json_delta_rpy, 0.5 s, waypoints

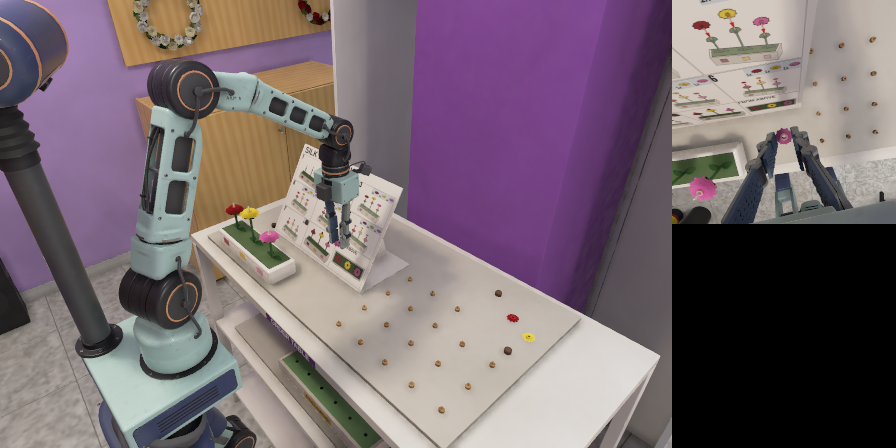R 483 29 180, 0 0 -100, 5 -100 0, 26. Base. Camera -136 -698 819, 55 65 -53, 75 -66 -4

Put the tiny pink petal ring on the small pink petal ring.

{"arm": {"position": {"x": -68.8, "y": 151.1, "z": 29.4}, "rotation": {"roll": 0.0, "pitch": 0.5, "yaw": 11.1}, "grip": 0.15}}
